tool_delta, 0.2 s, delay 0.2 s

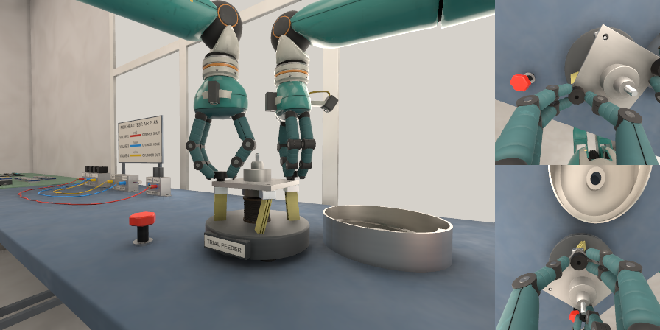R 78 14 395, 0 100 1, 14 1 -99, 24, tips 0 -20 145, 12 21 147, -12 20 147. L -44 15 367, 0 100 0, 98 0 -19, 17, tips 0 19 145, 12 -16 146, -12 -15 146. Base. Camera 142, 0 2 100, 100 0 0

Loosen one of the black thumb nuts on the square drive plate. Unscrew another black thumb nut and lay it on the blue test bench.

R502500499499501608501t500500500i500499500m500500500 L502499499500500393485t500492498i500505499m500505498 B500500500
